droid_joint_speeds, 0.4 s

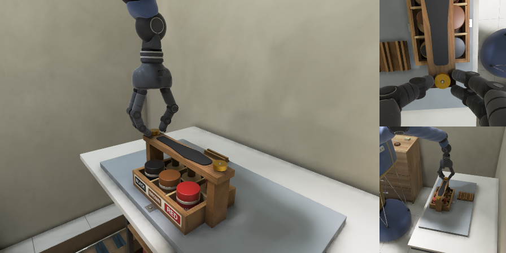R joints 126 17 -128 108 -55 24 1, 723 -36 179, 0 0 -100, -100 8 0, 30, tips 0 -27 176, 15 26 178, -15 26 178. Torso joints 535. Base. Camera 445 -565 376, 58 75 -31, 80 -60 3

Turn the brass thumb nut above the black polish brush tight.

[-0.09, 0.05, 0.11, -0.01, -0.12, -0.06, -0.45, 0.80, 0.000, 0.000, 0.000, 0.000, 0.000, 0.000, 0.000, 0.000, 0.000, 0.004, 0.000, 0.000, 0.000]
